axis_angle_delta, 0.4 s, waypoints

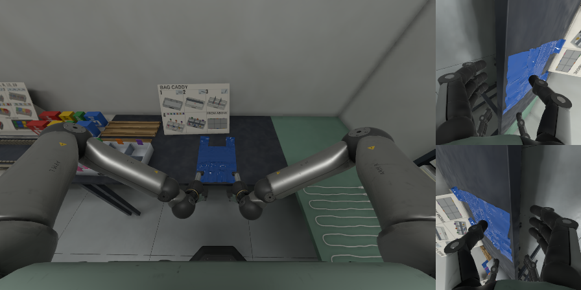R 456 -78 772, 70 13 -70, -71 1 -71, 75, tips 0 -47 145, 23 46 147, 0 46 147, -23 46 147. L 457 78 775, 70 -15 -70, 71 -1 71, 75, tips 0 47 145, 23 -46 147, 0 -46 147, -23 -46 147. Base. Head 0 49. Camera 133 0 1431, 66 0 -75, 0 -100 0

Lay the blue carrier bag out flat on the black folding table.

right position: 0.0 0.0 5.0; rotation: -0.65 0.73 0.22 0.6; gripper: 5.4; thumb: 0.0 1.1 0.0; index: 0.0 -1.3 0.0; middle: 0.0 -1.3 0.0; ring: 0.0 -1.3 0.0
left position: 0.0 0.0 5.0; gripper: 5.4; thumb: 0.0 -1.1 0.0; index: 0.0 1.3 0.0; middle: 0.0 1.3 0.0; ring: 0.0 1.3 0.0
base: 0.0 0.0 0.0
head: 0.3 0.1
